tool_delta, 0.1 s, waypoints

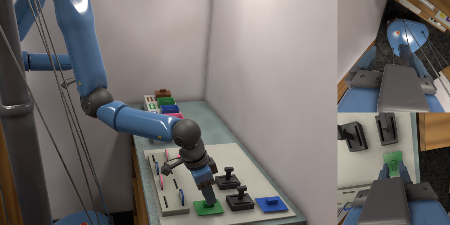R 130 558 691, 34 94 7, 19 0 -98, 30. L -387 552 1315, 0 100 0, 44 0 -90, 94. Base. Camera 617, 1 40 92, 100 -2 0

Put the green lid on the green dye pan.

R496498513500499500500 L500500500500500500500 B500500500
